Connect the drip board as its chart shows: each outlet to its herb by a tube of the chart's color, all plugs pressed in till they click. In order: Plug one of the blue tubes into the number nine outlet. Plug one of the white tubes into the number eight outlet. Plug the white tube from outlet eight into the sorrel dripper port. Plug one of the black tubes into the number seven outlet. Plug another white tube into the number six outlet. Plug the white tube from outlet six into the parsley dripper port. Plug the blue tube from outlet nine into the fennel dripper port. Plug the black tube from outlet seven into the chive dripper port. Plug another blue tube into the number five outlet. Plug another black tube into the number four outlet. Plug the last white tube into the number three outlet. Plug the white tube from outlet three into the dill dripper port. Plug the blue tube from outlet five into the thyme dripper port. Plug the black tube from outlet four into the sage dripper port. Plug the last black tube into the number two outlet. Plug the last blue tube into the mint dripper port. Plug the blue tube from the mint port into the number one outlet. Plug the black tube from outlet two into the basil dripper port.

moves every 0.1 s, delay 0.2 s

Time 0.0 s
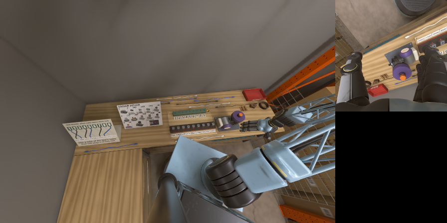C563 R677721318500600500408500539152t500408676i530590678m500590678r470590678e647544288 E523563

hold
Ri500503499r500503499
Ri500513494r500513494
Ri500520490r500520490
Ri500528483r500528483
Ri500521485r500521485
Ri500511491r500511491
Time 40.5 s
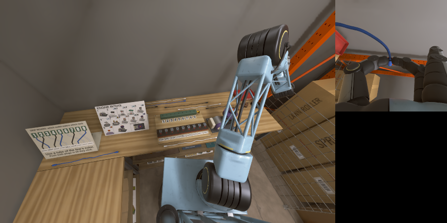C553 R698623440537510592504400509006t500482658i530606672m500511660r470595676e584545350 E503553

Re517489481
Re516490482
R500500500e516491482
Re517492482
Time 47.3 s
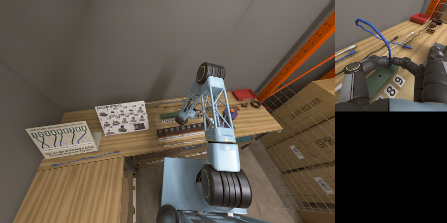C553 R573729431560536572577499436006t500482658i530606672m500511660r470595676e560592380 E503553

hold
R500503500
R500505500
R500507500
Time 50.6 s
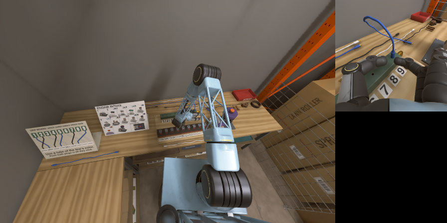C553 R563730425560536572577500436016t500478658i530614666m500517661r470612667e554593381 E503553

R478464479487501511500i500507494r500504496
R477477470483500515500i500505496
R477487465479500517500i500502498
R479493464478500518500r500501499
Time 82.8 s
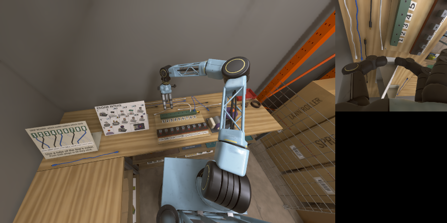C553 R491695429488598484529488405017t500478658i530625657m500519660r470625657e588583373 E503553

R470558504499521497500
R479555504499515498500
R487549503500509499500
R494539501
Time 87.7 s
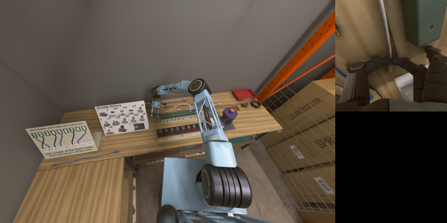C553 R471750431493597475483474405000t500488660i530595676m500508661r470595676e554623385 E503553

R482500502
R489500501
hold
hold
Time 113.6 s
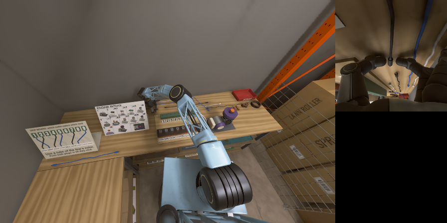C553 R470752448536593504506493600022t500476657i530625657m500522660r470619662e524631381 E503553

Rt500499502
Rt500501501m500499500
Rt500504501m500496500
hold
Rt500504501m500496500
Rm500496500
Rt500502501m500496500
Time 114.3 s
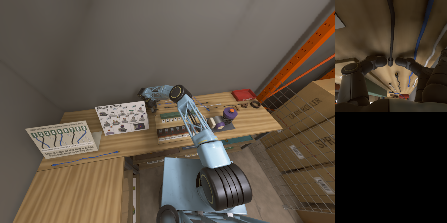C553 R470752448536593504505493600017t500479657i530625657m500519660r470619662e524631382 E503553

Rt500502501m500496500
Rt500503501m500496500
Rt500503501m500500501
Rt500501500i500498502m500496498r500504496
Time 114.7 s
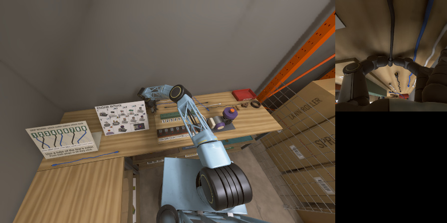C553 R470752448536593504505493600010t500481657i530625657m500515660r470619662e524631382 E503553

Ri500496504r500503497
Rt500501499i500495504m500494497r500502498
Ri500497502
Rt500502500
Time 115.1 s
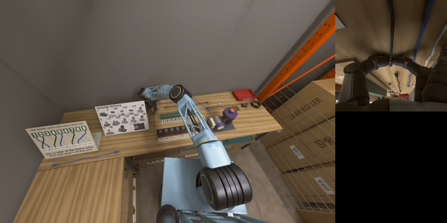C553 R470752448536593504505493600008t500482657i530623659m500514660r470617663e524631382 E503553

Rr500504497
hold
hold
hold
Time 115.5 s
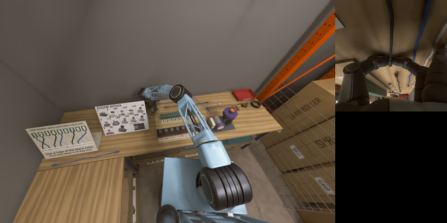C553 R470752448536593505505492600008t500482657i530619662m500513660r470616664e524631382 E503553

hold
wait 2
R501500500
R501497500
R501492499
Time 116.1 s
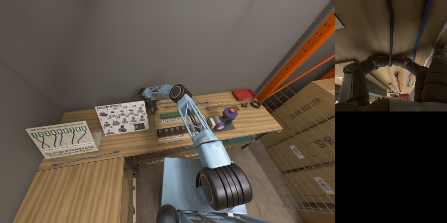C553 R470752448536593505505492600008t500482657i530618663m500513660r470620661e524631382 E503553

R500487499t500503499i500503498
R500481500r500499500
R500479500t500503499i500503497m500497499r500498501
R501485500t500503499i500501499m500497499r500498502
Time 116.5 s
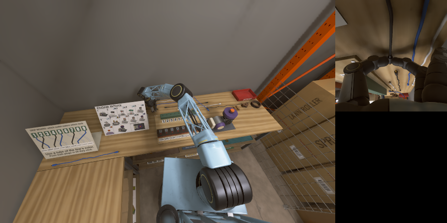C553 R470748448536593505505493600004t500483657i530616665m500510658r470620661e525628382 E503553

Rt500501501i500507493m500500502r500506495
Rt500503502m500499503
Rt500504501i500509492
Rt500505501
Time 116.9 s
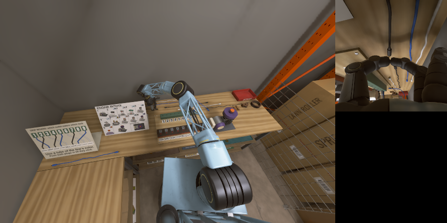C553 R470742448536593505505493600000t500486656i530616665m500508658r470620661e527624382 E503553

Rt500502499i500505495m500497499r500500499
R500500500t500502499i500501499m500496498r500495505
R500496500t500501498i500503498r500494505
R500484500t500497499i500505496m500502499r500497502
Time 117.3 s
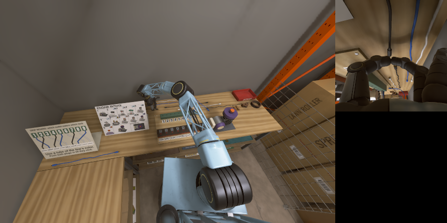C553 R470743448536593505505493600000t500488659i530619662m500508661r470623658e527624382 E503553

R500477500t500491500i500505496m500510500r500502498
R500484499t500489500i500503497m500514500r500506495
Ri500502498
hold
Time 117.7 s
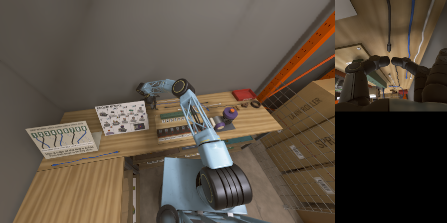C553 R470736448536593505505493600006t500483658i530623659m500513660r470621660e528621382 E503553

Rt500497500
hold
hold
hold
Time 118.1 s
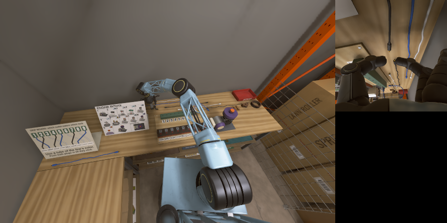C553 R470736448536593505505493600022t500476658i530624657m500522660r470625657e528620382 E503553

R500500500
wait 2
R501513500
R502526499
R501533499500499500500
R500529499
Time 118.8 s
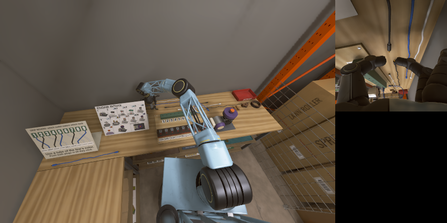C553 R470738448536593505505493600023t500476658i530624657m500522660r470625657e527621382 E503553

R501522499
R501515500
R500508500
hold
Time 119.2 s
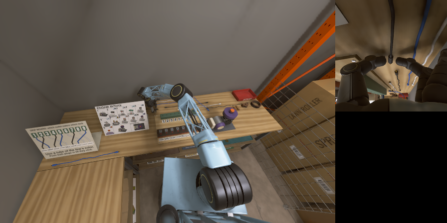C553 R470750447536593505505493600023t500476658i530624657m500522660r470625657e525630382 E503553

hold
R500503501
Rt500501502m500498500
Rt500505501m500495500
Rm500495500
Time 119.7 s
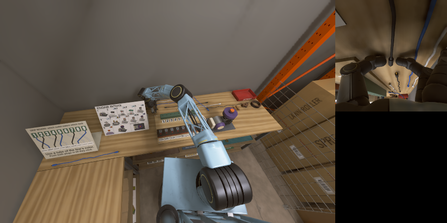C553 R470752447536593505504494600022t500476657i530624657m500522660r470625657e525631382 E503553

Rm500495500
Rt500503501m500495500
Rm500495500
Rt500502501m500495500
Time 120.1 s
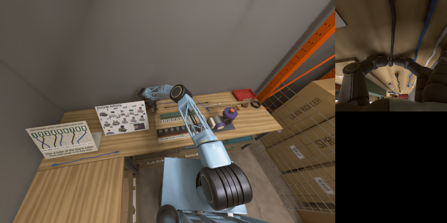C553 R470752447536593505504493600012t500481656i530624657m500516660r470625657e525631382 E503553

Rt500501500m500496498r500499501
Rt500506497i500495504m500487492r500494505
Rt500512493i500493506m500479485r500493506
Rt500513492i500493506m500477484r500492506
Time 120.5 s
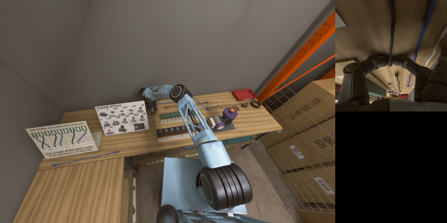C553 R470752447536593505504493600008t500482657i530624657m500513660r470624657e525631382 E503553

Rt500515492i500492506m500476484r500492506
Rr500492506
Ri500492506m500475484r500492505
Ri500492506r500492505
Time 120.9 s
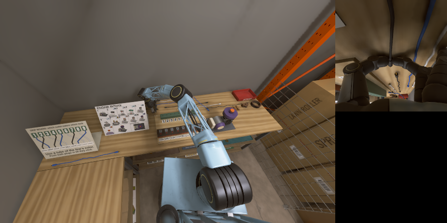C553 R470752448536593505504493600007t500483656i530619662m500512660r470614665e525631382 E503553

Rr500492505
Ri500492506r500492505
Rr500492505
hold
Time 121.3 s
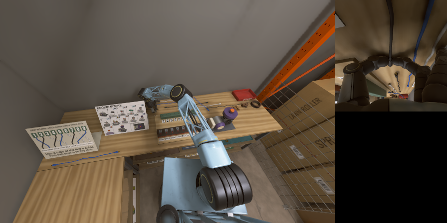C553 R470752448536593506504492600006t500483656i530617663m500512660r470605671e525630382 E503553

hold
hold
R501501499
R502498498
R502493498
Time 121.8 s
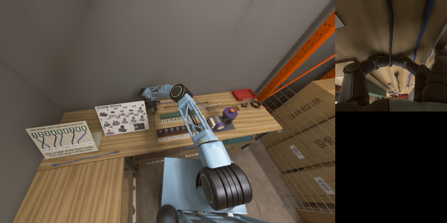C553 R470752448536593506504492600006t500483656i530617663m500512660r470598675e525630382 E503553

R501487499i500492505
R500481500t500515492i500492505m500476484r500499500
R500478499t500511495i500492505m500481489r500498501
R500485499t500508497i500492505m500486492r500497501
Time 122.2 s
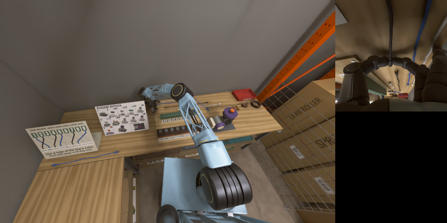C553 R470749447536593506504492600006t500483657i530610668m500512660r470598675e526628382 E503553

R500494500t500507497i500492505m500486493
Ri500494503
Ri500497501r500499500
hold
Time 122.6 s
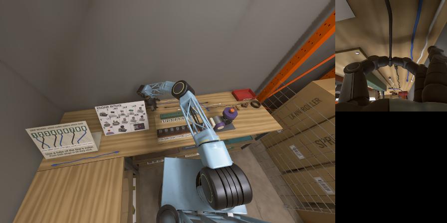C553 R470743447536593505504493600006t500483658i530601674m500512661r470595677e528624382 E503553

Ri500498500m500487492
hold
R501489500i500497501
R503475500
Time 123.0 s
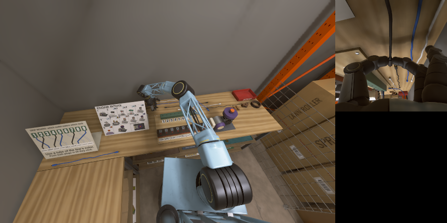C553 R470743447536593505505493600006t500483658i530596675m500512661r470594677e528624382 E503553

R508459502504504499500t500508496
R515448504509510498500
R522442506515516497500t500509495m500485490r500501500
R527442506519521497500t500511494m500482489
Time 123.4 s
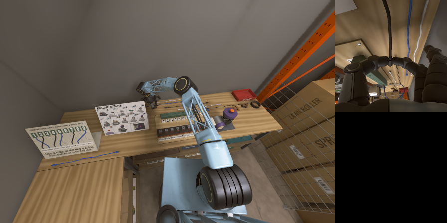C553 R473730448537592508509488599006t500483658i530595676m500512661r470594677e530616382 E503553

R530443507522523498500t500513493m500480487
R529445507524524498500t500514492m500477485
R528448506526524499500t500515491m500475483
R526451506527523501500t500516490m500474481
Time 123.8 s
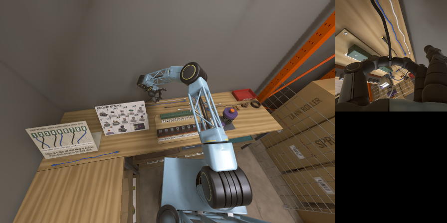C553 R485705451545586523537459583006t500483658i530594676m500512661r470595677e538593379 E503553

R527453504527522502500
R528456501528521503500
R530465494528519504500
R532475487526517505500
